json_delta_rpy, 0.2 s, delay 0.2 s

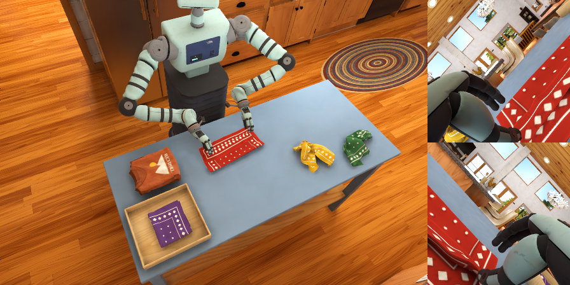R 502 -158 888, 51 8 -86, 85 12 52, 36, tips 13 15 104, 18 63 105, 4 64 105. L 464 93 889, 51 -5 -86, -85 9 -52, 38, tips 13 -13 105, 17 -64 106, 3 -63 106. Base. Camera 1203 -503 2098, -50 27 -82, 43 90 3

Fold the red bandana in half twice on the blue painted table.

{"right": {"position": {"x": 7.3, "y": 3.1, "z": 0.9}, "rotation": {"roll": -0.9, "pitch": 6.9, "yaw": -0.5}, "grip": 0.29, "thumb": {"thumb_x": 0.0, "thumb_y": -2.8, "thumb_z": 0.1}, "index": {"index_x": 0.0, "index_y": -2.8, "index_z": 0.0}, "middle": {"middle_x": 0.0, "middle_y": -3.1, "middle_z": 0.0}}, "left": {"position": {"x": 8.0, "y": -1.5, "z": 0.3}, "rotation": {"roll": 0.0, "pitch": 6.4, "yaw": 2.2}, "grip": 0.24, "thumb": {"thumb_x": 0.1, "thumb_y": 0.8, "thumb_z": 0.0}, "index": {"index_x": 0.0, "index_y": 1.7, "index_z": 0.1}, "middle": {"middle_x": 0.0, "middle_y": 2.8, "middle_z": 0.0}}}
